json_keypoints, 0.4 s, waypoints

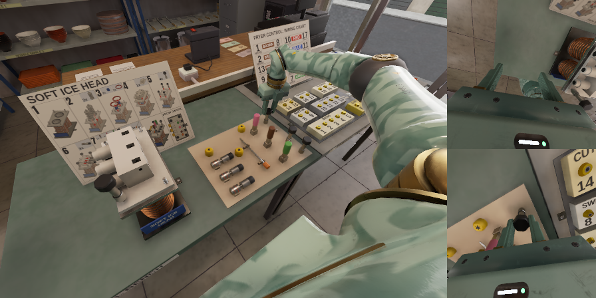R 544 -526 68, 1 0 -100, -25 -97 0, 29. L 467 276 270, 2 0 -100, 1 -100 0, 75. Base. Camera 149 -42 519, 54 -35 -76, -54 -84 0
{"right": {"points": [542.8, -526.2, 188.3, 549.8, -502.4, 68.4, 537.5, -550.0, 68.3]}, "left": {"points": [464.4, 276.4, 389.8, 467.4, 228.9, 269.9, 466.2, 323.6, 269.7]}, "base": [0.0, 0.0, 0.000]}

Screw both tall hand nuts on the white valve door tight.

{"right": {"points": [542.2, -526.3, 199.7, 545.5, -516.6, 79.7, 540.5, -536.0, 79.7]}, "left": {"points": [461.0, 264.8, 390.3, 462.3, 231.7, 270.4, 464.4, 297.4, 270.3]}, "base": [0.1, 0.1, 0.000]}
